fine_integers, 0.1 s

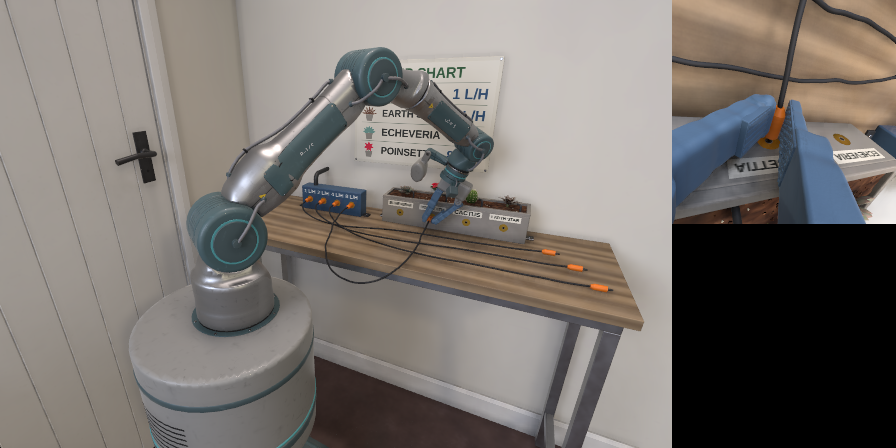R 605 -217 46, 0 41 -91, -6 91 40, 10. Base. Camera -389 -491 432, 80 48 -37, 51 -86 -1
60460,-21678,4641,-860,30646,6491,987,0,0,0

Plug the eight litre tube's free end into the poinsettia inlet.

61228,-21577,4608,-868,30620,6475,0,25,-14,1
